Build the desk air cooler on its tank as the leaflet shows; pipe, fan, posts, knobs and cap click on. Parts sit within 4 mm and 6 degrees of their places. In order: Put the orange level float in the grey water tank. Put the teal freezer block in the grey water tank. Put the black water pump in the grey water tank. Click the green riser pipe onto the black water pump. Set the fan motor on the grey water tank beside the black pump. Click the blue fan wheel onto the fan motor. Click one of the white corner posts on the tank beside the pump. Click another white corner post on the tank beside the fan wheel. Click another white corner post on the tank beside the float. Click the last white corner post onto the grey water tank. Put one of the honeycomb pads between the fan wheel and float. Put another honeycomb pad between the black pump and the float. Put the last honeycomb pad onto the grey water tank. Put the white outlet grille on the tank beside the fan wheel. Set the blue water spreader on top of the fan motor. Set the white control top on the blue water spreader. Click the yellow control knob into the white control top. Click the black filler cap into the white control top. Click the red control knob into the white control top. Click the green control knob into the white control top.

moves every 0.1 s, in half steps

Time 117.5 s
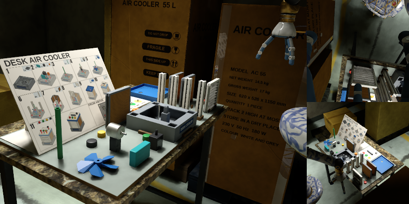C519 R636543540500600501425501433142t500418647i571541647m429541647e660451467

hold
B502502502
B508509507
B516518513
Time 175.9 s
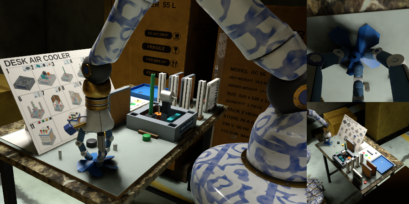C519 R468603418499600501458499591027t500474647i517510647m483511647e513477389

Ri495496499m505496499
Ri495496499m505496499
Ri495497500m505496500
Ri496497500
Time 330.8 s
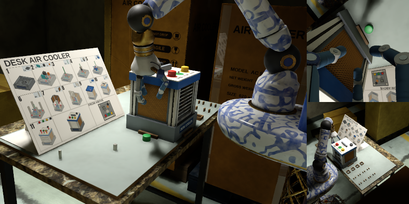C519 R501574461515596523401514503047t500469647i527516646m473516646e555470475

R500612500
R500598500
R500574500
R502550501
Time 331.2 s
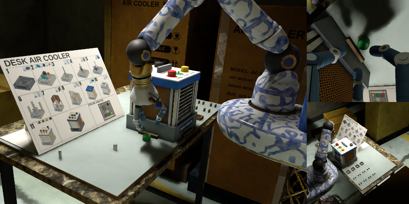C519 R501595461514596523401514503047t500469647i527516646m473516646e546479474

R503526499
hold
R500500500
hold
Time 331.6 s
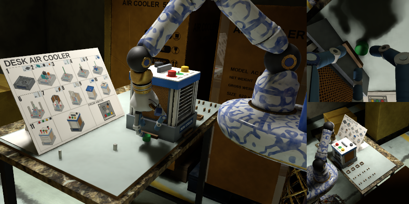C519 R501599461514596523401514502047t500469647i527516646m473516646e545481473

R500502500t500503500i498499500m502499500
R499516502t500505500i496498500m504498500
R497532501501500498500t500505500m504498500
R498532499t500505500i496498500m504498500
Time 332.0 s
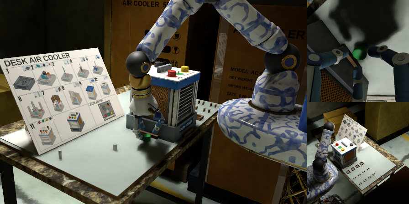C519 R501603461515596523401515503038t500474647i524514646m476514646e543483473

R500524500t500505500i496498500m504498500
Rt500505500i496498500m504498500
Rt500505500i496498500m504498500
R500500500t500505500i496497500m504497500
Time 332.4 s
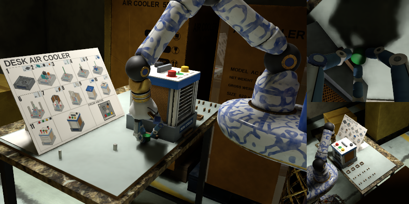C519 R501605461515596523401515502027t500480647i520512646m481512646e542485472

Rt500505500i496497500m504497500
Rt500499500i501500500m504497500
Rt500502499i498498499m502499499
Rt500507497i492495496m506496496
Rt500510496i489494495m508495495
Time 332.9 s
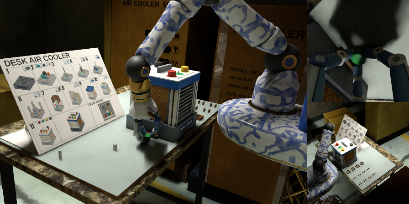C519 R501605461515596523401514502024t500481647i519511647m483510647e541485472

R500494500m508495496
R500470500i490494496
R500440500
R502408501i491493496
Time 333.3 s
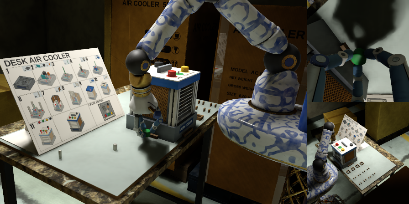C519 R501599461514596523401514502022t500482646i518511646m483509646e544481473

R501386503i490493495m509495496
R501374503t500509496i489492494m510495495
R503370503t500510495i487491493m512494494
R505370504t500511495m512493494e551458512
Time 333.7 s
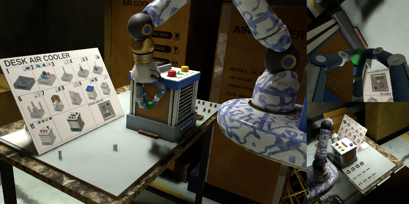C519 R501572462514596523401514502022t500483646i518511646m484510646e556469475

R507370505498504499500
R509382510496516505500i486491493
R515402516491528512500
R537436539488536515500
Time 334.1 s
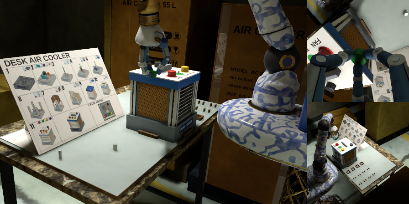C519 R503547464511598517401509513022t500483646i518511646m484510646e570460477

R558466562486538514500
R573480574484542515500
R578486578482544515500
R572494571486536510500
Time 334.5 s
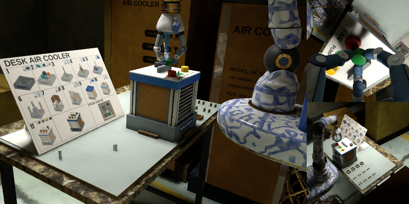C519 R517541478502600503409501542022t500483646i518511646m484510646e593452478

R556502557490524505500
R532520535
R514532514t500509496i489492494m510495496
R503524503t500508497i490493495m508496497
